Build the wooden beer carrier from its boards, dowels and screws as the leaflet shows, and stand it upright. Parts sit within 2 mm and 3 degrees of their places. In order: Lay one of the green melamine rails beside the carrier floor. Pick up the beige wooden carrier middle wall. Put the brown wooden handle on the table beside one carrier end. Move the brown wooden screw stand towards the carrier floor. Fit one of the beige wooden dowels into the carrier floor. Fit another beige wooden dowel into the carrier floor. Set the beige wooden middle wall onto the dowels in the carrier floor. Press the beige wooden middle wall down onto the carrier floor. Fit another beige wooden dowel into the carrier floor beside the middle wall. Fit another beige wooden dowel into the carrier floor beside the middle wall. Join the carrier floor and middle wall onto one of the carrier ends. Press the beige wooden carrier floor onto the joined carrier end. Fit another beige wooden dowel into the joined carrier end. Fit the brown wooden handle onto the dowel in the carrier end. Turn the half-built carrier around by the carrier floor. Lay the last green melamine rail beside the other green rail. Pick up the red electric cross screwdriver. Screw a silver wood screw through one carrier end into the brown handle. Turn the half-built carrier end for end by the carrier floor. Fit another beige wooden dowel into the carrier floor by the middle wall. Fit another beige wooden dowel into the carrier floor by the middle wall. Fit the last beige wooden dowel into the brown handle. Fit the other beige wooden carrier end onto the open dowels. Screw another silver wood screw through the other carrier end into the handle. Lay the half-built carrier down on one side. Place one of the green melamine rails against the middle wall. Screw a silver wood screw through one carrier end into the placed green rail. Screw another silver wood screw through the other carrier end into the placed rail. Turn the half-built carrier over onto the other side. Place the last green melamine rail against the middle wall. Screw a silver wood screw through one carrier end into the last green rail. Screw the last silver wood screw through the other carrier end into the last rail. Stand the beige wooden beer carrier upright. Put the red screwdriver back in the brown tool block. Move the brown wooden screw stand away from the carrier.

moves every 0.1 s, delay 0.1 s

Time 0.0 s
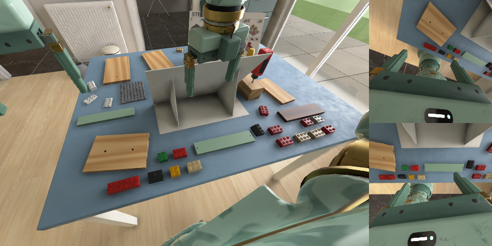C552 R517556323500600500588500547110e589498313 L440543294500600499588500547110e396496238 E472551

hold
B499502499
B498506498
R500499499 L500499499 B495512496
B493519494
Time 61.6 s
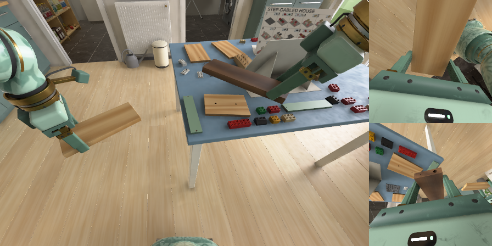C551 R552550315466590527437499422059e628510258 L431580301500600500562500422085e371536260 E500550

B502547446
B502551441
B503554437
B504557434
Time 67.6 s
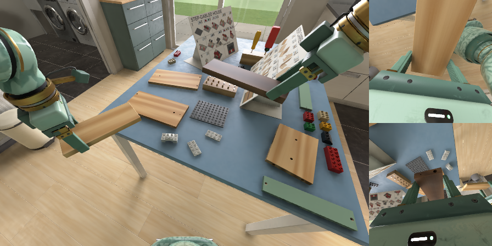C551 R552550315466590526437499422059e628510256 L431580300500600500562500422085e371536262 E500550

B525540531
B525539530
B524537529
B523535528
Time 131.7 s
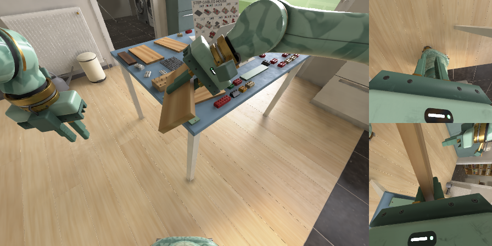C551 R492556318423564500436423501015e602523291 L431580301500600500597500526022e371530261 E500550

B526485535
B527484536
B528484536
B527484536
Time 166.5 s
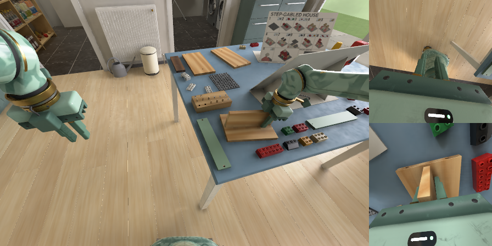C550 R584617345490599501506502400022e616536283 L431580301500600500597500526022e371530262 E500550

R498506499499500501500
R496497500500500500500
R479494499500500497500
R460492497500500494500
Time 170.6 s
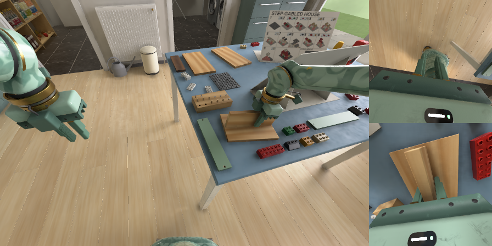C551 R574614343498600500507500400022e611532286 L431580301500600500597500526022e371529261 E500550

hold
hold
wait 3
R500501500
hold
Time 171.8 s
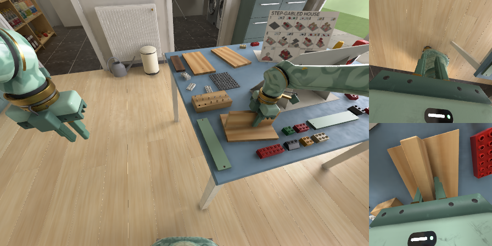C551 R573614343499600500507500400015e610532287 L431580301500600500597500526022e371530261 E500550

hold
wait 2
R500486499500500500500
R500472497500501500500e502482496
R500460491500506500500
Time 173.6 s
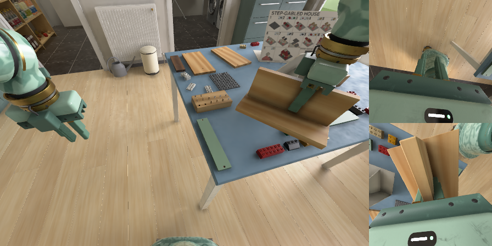C551 R571560312500600500433500426015e624508261 L431580301500600500597500526022e371530261 E500550

R497463474500519500500e504494487
R497469479500515500500
R498477485500511500500
R499486492500506500500
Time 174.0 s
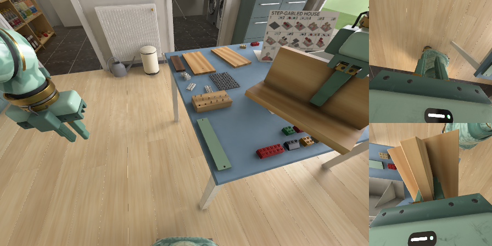C551 R571548304501600500419501441015e625506258 L431580300500600500597500526022e370529261 E500550

hold
R500498499
hold
hold
B496503494
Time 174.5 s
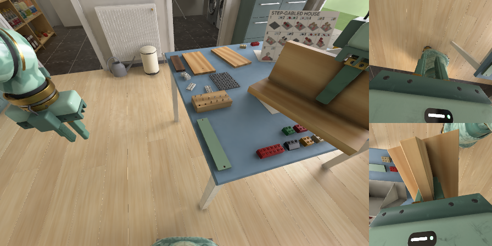C551 R570546302501600500417500444015e625505256 L431580300500600500597500526022e370529261 E500550

B489508483
B481514471
B473519461
R499498498 B467525451
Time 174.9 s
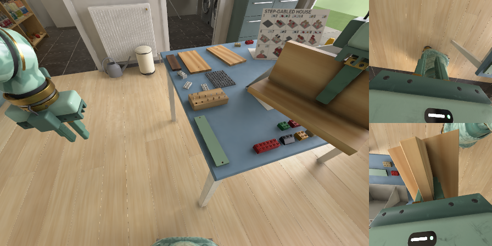C551 R570546302500600500417500444015e625505256 L431580300500600500597500526022e370529260 E500550

B462529442
B458532436
B455535432
B454536430
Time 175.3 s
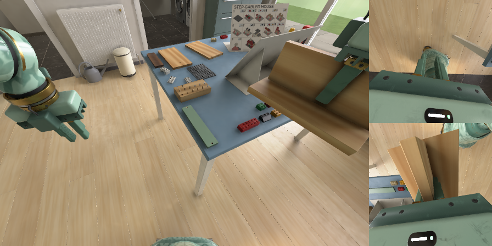C551 R570546302500600500417500444015e624505251 L431580300500600500597500526022e370529261 E500550

B455536430
B457534433
B459531438
B464527446
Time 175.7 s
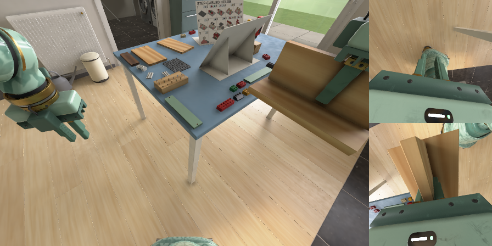C551 R570546302500600500417500444015e625505257 L431580301500600500597500526022e370530261 E500550

B470523455
B476518465
B484511476
B492505488
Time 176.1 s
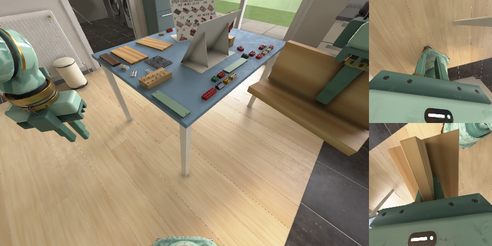C551 R570546302501600500417501444015e625505257 L431580301500600500597500526022e371530261 E500550

B498504494
B500509492
B501517485
B501525478
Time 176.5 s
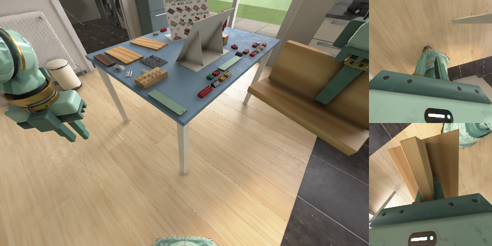C551 R570546302500600500417500444015e624505256 L430580300500600500597500526022e370529260 E500550

B501532471
B501538464
B502545457
B503551452
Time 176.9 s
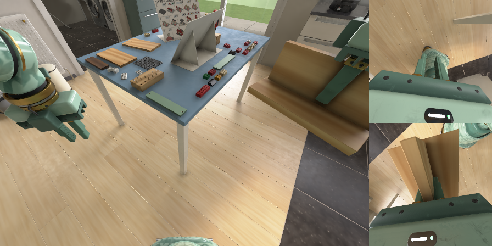C551 R570546302500600500417500444015e624505257 L431580300500600500597500526022e370529261 E500550

B503556447
B503559444
B503562442
B503564440
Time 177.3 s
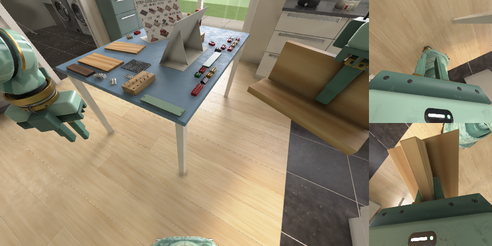C551 R570546302501600500417500444015e625505257 L431580301500600500597500526022e371529261 E500550

B503566438
B504565439
B504564440
B503563441
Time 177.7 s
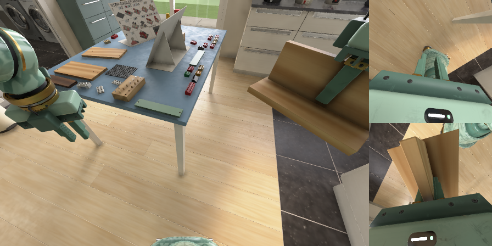C551 R570546302501600500417501444015e625505257 L431580301500600500597500526022e371530261 E500550

B503560443
B503555448
B502551452
B502546457
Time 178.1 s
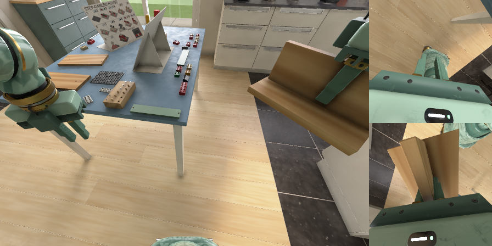C551 R570546302501600500417501444015e625505257 L431580301500600500597500526022e371530261 E500550

B501540463
B501533470
B501525477
B500517484
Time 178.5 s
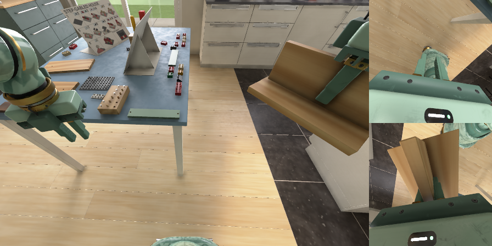C551 R570546302501600500417501444015e624505256 L431580301500600500597500526022e370530262 E500550

B500509491
hold
B502501500
B505502500
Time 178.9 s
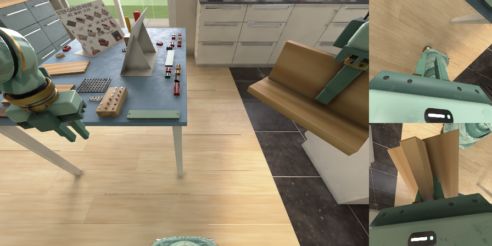C551 R570546302501600500417501444015e625505257 L431580301500600500597500526022e370530261 E500550

B508504500
B511505500
B513506499
B515507499
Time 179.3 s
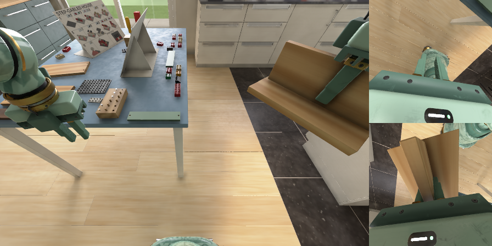C551 R570546302501600500417501444015e625505257 L431580301500600500597500526022e370530262 E500550

B518508499
B520510500
B522511500
B523511499
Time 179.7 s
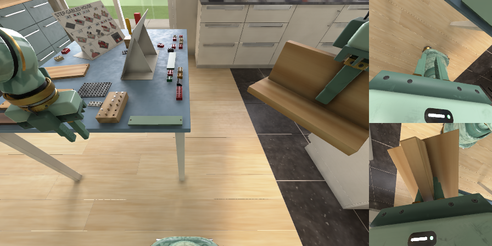C551 R570546302500600500417500444015e625505257 L431580300500600500597500526022e370530261 E500550

B525512499
B527513499
B528513499
B528513499
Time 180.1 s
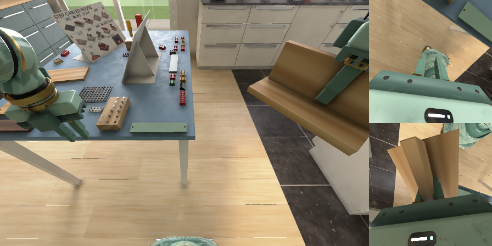C551 R570546302501600500417500444015e624505258 L431580300500600500597500526022e370529262 E500550

B528514499
B528514499
B528514499
B529514499
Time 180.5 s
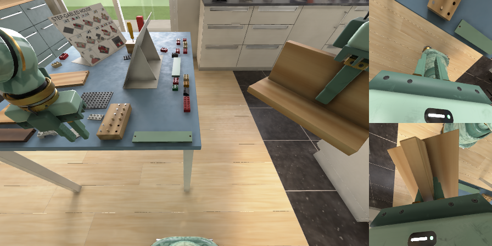C551 R570546302501600500417500444015e625505257 L431580300500600500597500526022e371529261 E500550

B528513498
B527513499
B525512499
B524512499
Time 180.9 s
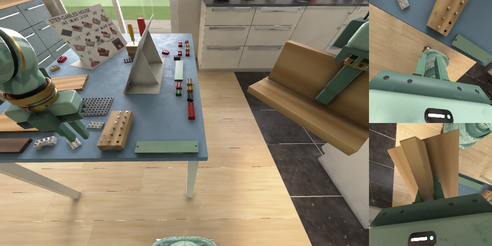C551 R570546302501600500417500444015e625505256 L431580300500600500597500526022e370529260 E500550

B523511499
B521510499
B519509499
B517508500
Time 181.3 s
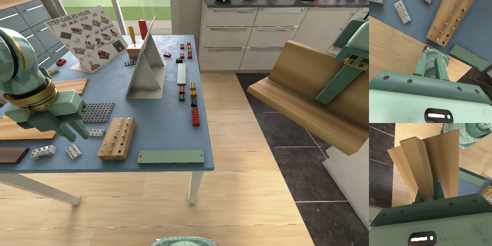C551 R570546302501600500417500444015e624505257 L431580300500600500597500526022e370529261 E500550

B515507500
B512506499
B509505499
B506503500
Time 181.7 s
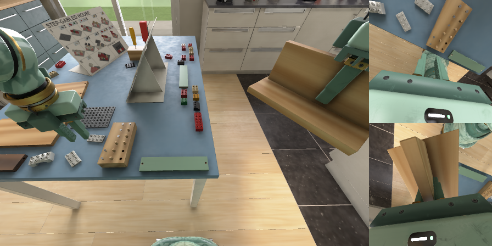C551 R570546302501600500417500444015e625505257 L431580300500600500597500526022e370529261 E500550

B504502500
hold
hold
hold
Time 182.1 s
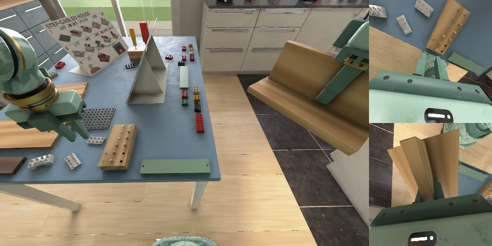C551 R570546302501600500417500444015e625505256 L431580300500600500597500526022e371529260 E500550

R494501500501504503500
R487504502501508505500
R482507504502512508500
R478508504502514510500
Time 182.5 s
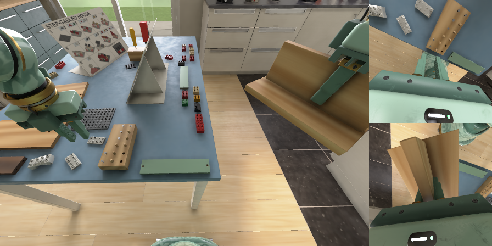C551 R568547303497600501414498449015e625506258 L431580300500600500597500526022e370529261 E500550

R477509504501515511500
R476509505501516511500
R476509506501516511500
R476508505500516511500
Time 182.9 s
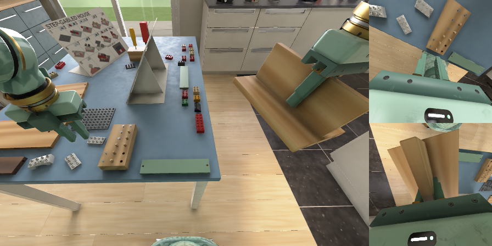C551 R558552305483599504406486469015e625511261 L431580300500600500597500526022e371529261 E500550

R475508505499515512500
R475508506499515512500
R476508506498515512500
R476507505497515512500e499506505
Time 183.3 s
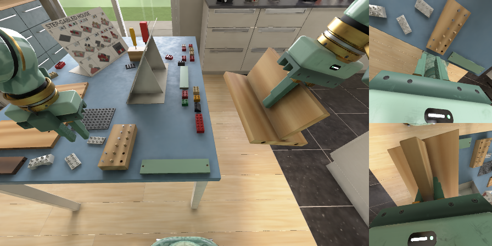C551 R548556308469595508405470491015e625515264 L431580300500600500597500526022e371529261 E500550

R476507505497515513500
R476506506497515513500
R476506506496514513500
R476506507496513512500
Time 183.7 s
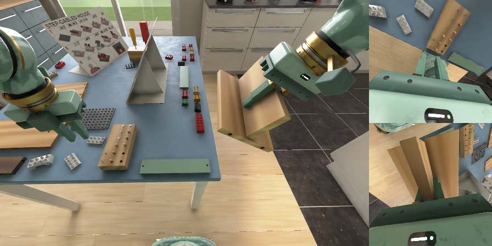C551 R538559310455589512412454513015e625518267 L431579300500600500597500526022e371529261 E500550

R477506507495513512500
R477506507494514513500
R477506506494513513500
R477505506494512513500
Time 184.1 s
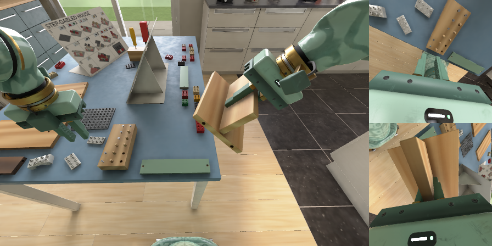C551 R528563313443581515426442534015e623522271 L431579300500600500597500526022e371529261 E500550

R477505507494512513500
R478505507493512514500
R478505507492512514500
R479504507492511513500
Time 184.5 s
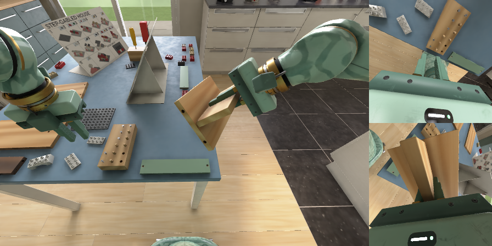C551 R518566316431571518445434552015e621527275 L431579300500600500597500526022e371529261 E500550

R479504507492510513500e493510509
R479505507491510514500e493512509
R480505507491510514500e492513509
R480505507491509514500e492515509
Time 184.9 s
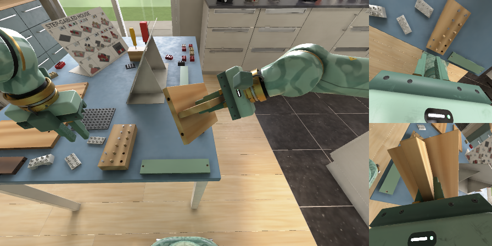C551 R509568320422559520468434567015e618533279 L431580300500600500597500526022e371529261 E500550

R480504507490508514500
R480505507490508514500
R481504508490507514500
R481504507489507514500
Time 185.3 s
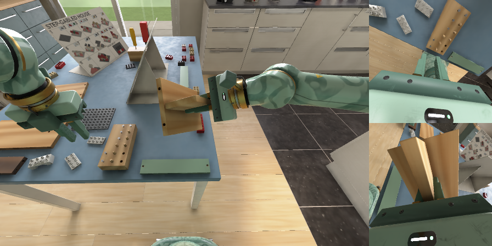C551 R500571323414546523489441580015e615540283 L431580300500600500597500526022e371530261 E500550

R481505507489506514500
R481505507489506514500
R481505507488505514500
R482505508488505515500e486533503
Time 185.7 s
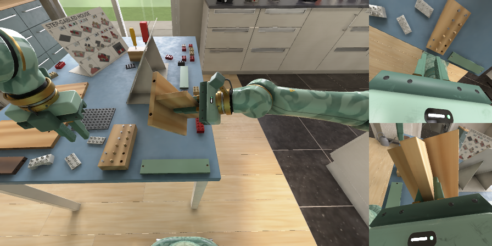C551 R492574326408532524507455589015e610549286 L431580300500600500597500526022e371529261 E500550

R482506508489504515500e485541499
R482506507488503514500e483542497
R482506507488503514500
R483507507488503515500
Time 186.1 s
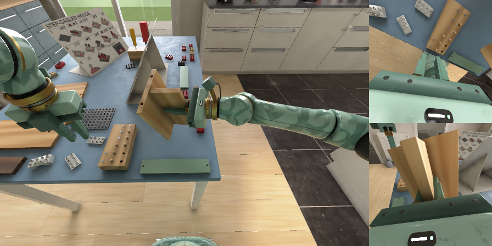C551 R483577330404516524521478595015e601568286 L431580300500600500597500526022e371529261 E500550

R483512507488502514500
R485517507490501512500
R490522504493500509500
R496524500
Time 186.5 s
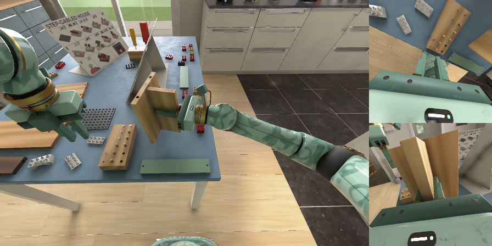C551 R477583333403502525525497597015e590588279 L431580301500600500597500526022e371530261 E500550

R500515499
hold
R500499499
hold
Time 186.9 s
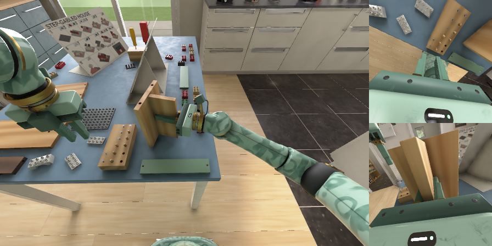C551 R476589333403500525525499597015e588592276 L431580301500600500597500526022e371530261 E500550

hold
hold
hold
R500497499
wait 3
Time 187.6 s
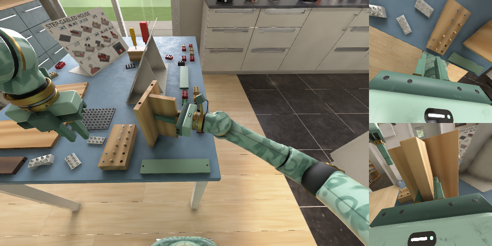C551 R476588333403500525525499597015e588592277 L431580301500600500597500526022e371530261 E500550

R500501499
R500503499
R500504499
R500504500
hold
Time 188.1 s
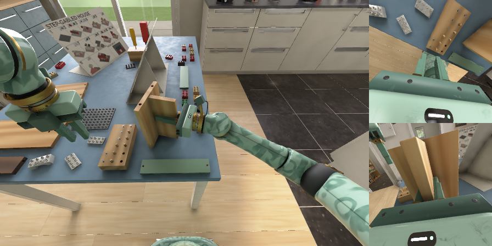C551 R476590333403500525525500597015e588593276 L431580301500600500597500526022e371530261 E500550

hold
hold
L504502503500496500500
L509505507500491500500
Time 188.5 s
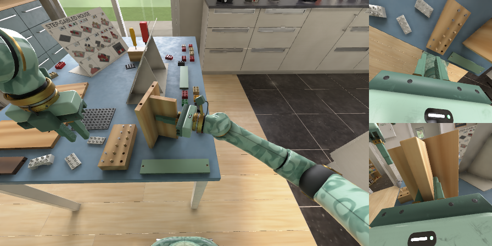C551 R477590334403499525525500597015e587593276 L431580301500600500597500526022e370530261 E500550

R499503499 L514507511500486500500
L516509513500483500500
L518510514500482500500
L518510515500482500500
